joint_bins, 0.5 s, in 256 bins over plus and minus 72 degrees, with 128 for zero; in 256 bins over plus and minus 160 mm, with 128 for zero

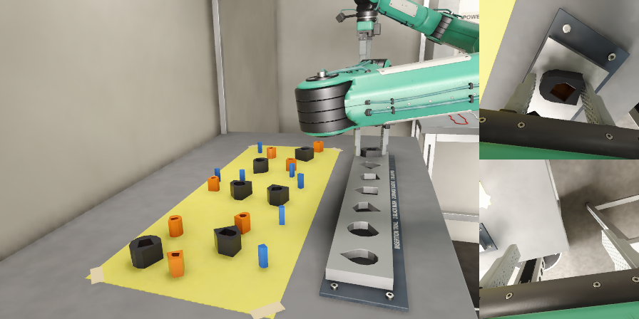R joints 116 65 -89 112 -70 108 -129, 481 -346 266, 0 0 -100, 0 -100 0, 110. L joints 82 19 -87 119 84 -94 34, 414 -7 37, 0 0 -100, -91 -41 0, 60. Torso joints 565. Base. Camera 309 1012 326, 43 -86 -29, -90 -43 -5

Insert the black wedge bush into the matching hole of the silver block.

128 128 128 128 128 128 128 255 134 129 132 120 135 126 73 138 127 128 128 128
